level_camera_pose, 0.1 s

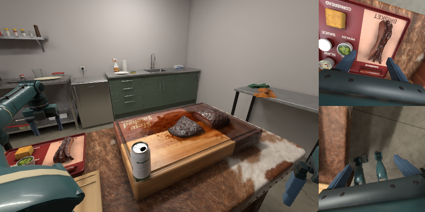R 303 268 129, 0 100 0, 80 0 -61, 110. L -523 348 524, 1 100 0, 89 -1 45, 80. Base. Camera 497, 0 39 92, 100 0 0
R576567282500600500580500439110 L369587381501600500589499545080 B500500500

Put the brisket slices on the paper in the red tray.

L364581374501600500589499545080
